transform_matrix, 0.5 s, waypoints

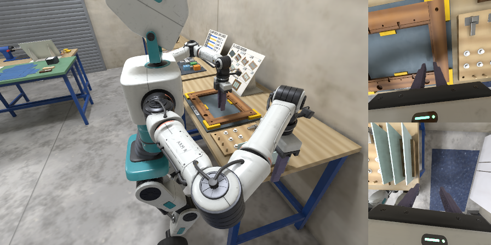R 371 -365 135, 0 0 -100, -1 -100 0, 68. L 396 152 67, 0 1 -100, 10 -99 -1, 24. Base. Camera 63 -720 629, 10 81 -58, 98 -18 -7
right matrix: 1.000 -0.006 0.003 0.371 -0.006 -1.000 0.000 -0.365 0.003 0.000 -1.000 0.135; gripper: 0.068
left matrix: 0.995 0.104 0.005 0.396 0.104 -0.995 0.006 0.152 0.005 -0.006 -1.000 0.067; gripper: 0.024
base: 0.000 0.000 0.000

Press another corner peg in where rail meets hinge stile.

right matrix: 1.000 -0.006 0.003 0.371 -0.006 -1.000 0.000 -0.366 0.003 0.000 -1.000 0.134
left matrix: 0.995 0.103 0.002 0.321 0.103 -0.995 -0.001 -0.034 0.001 0.001 -1.000 0.056
